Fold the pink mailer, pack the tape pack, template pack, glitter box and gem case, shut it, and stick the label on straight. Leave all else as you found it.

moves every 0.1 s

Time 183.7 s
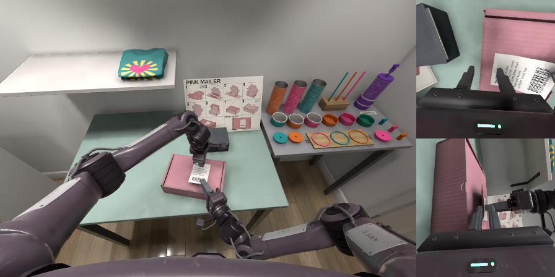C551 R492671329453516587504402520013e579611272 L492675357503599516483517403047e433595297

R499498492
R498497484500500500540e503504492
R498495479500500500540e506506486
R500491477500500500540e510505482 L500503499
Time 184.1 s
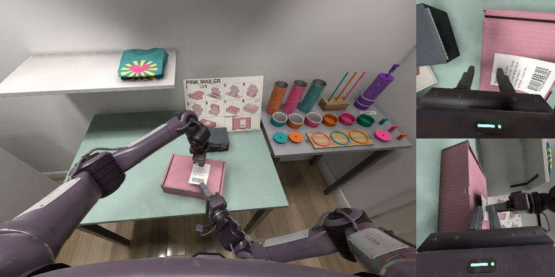C551 R491669323453516587503402520013e580612268 L492674357503599516483517403047e433594297

R506486475500500500540e516503480 L499496498
R511482474500500500540e521499481 L499488496
R513479474500500501540e523497480 L498487486
R513479474501500501540e521495481 L496493476
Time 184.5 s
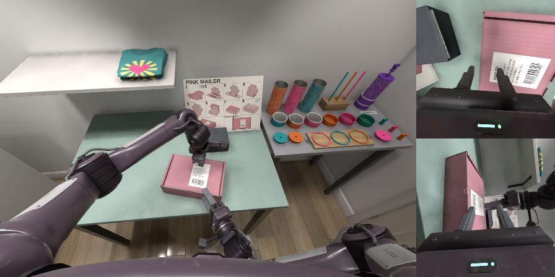C552 R495661310453517587504402521053e591612257 L491671353503598517483517403047e428596294

R512482476501500500540e518495483 L495502474
R509485481501500500540e515496484 L496507479
R505491490500500500540e509498490 L497511489
R501497497500500500533 L499512497
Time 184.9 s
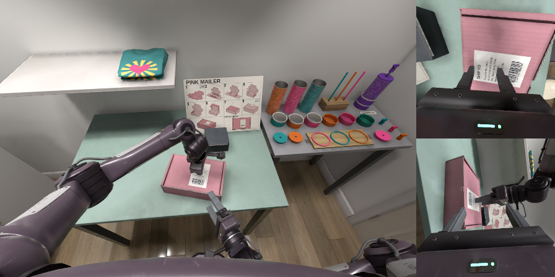C551 R499656304453516587504402521092e596611253 L490674347503598517483518403047e425598293

L500508500
L500504499
L500497499
L499489497
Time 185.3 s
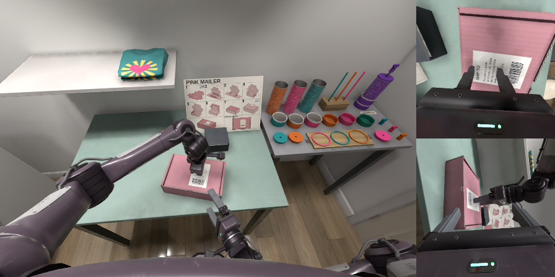C551 R499656305453516587504402521110e595611253 L489674346503599517483517403047e426598293

L498488488
L496492478
L495501476
L496507482
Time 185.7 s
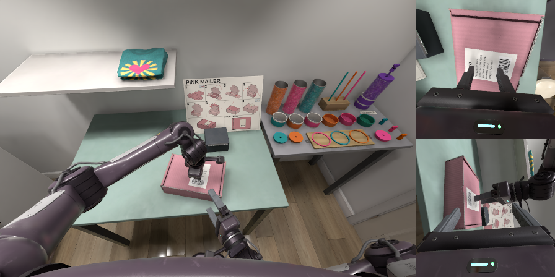C551 R499656304453516587504402520110e595611253 L488672339503598517483518403047e421600290

L498512490
L500512498
L500507500
L500503499
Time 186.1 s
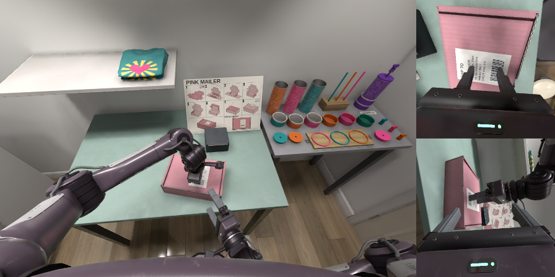C551 R499656305453516587504402520110e595611253 L488675337503598517483517403047e421601289

R500500500 L500496500
R500500500 L499486500500500500540e498492507
L493473499501500500540e489482512
L484465498502500500540e480474512
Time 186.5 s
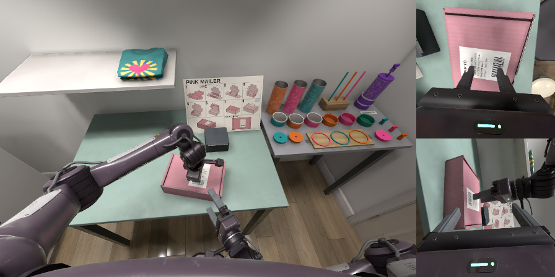C551 R499656304453516587504402521110e595611252 L487669337503598517483517403047e419597291

L475465497503500500540e471468510
L468466497503500499540e465463507
L465467497502500499540e463461502
L466468497502500500529e466460499
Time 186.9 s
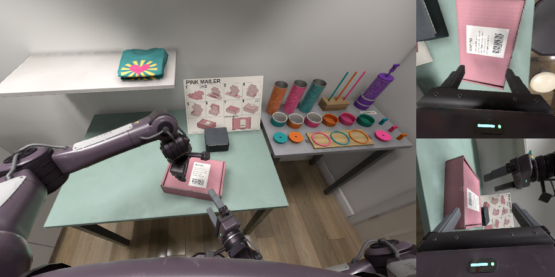C551 R499656304453516587504402521110e596611252 L474654336504598522483522404091e404582293

L472473497502500500500e474466497
L480480498e479476495
L489488498501500500500e490487497
L497496499
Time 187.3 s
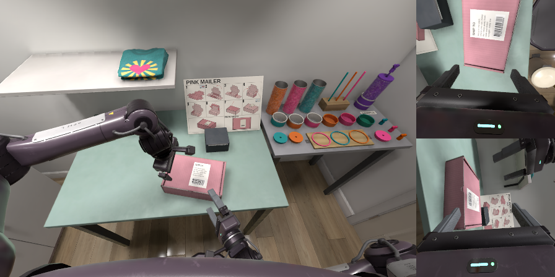C551 R499656304453516587504402520110e596611253 L465645335504597524483524404110e395571292

hold
hold
hold
hold
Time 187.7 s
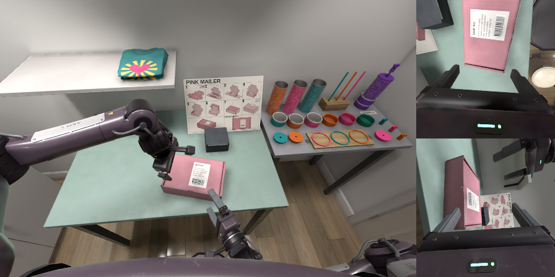C551 R499656304453516587504402521110e596611252 L465645336504597524483524404110e395571291

hold
hold
hold
hold
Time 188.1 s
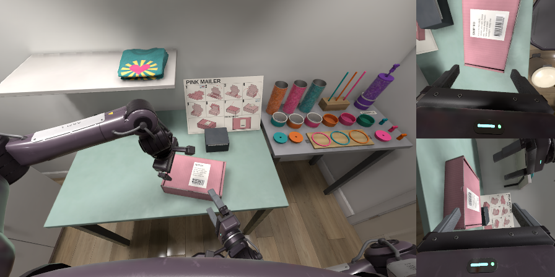C551 R499656304453516587504402521110e596611253 L465645336504597524483524405110e395571292

hold
hold
hold
hold
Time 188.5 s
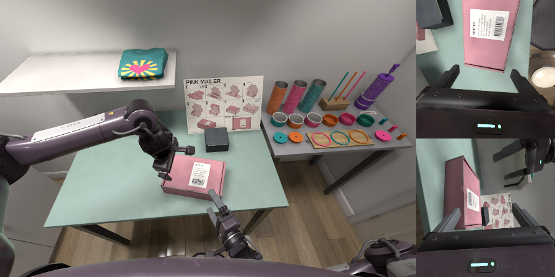C551 R499656304453516587504402521110e596611252 L465645336504597524483524405110e395571292

done
